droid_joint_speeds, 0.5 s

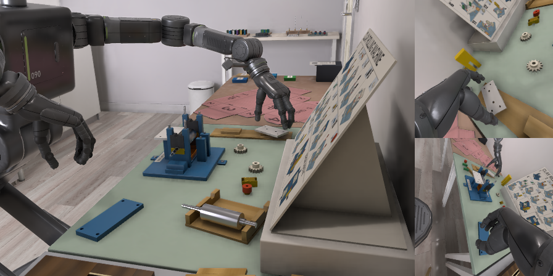R joints 74 97 -68 133 101 -51 -17, 343 -297 121, 0 0 -100, 64 77 0, 30, tips 15 25 125, 21 69 126, 4 69 125, -13 70 121, -28 72 110. L joints 93 38 -96 67 93 -43 -6, 671 209 48, 1 -1 -100, -84 55 -2, 95, tips 15 8 124, 24 -102 125, 7 -102 125, -10 -40 66, -21 -39 59. Torso joints 204. Base. Camera 805 -881 402, -27 90 -34, 96 27 -5

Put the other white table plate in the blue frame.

[-0.01, 0.00, -0.01, 0.00, -0.01, 0.01, 0.00, 0.70, 0.000, 0.000, 0.000, 0.000, 0.000, 0.000, 0.000, 0.000, 0.000, 0.000, 0.000, 0.000, 0.000, 0.000, 0.000, -0.07, -0.04, -0.06, -0.07, 0.03, 0.11, -0.05, 0.01, 0.000, 0.000, 0.000, 0.000, 0.000, 0.000, 0.000, 0.000, 0.000, 0.000, 0.000, 0.000, 0.000, 0.000, 0.000, 0.002, 0.000, 0.000, 0.000]
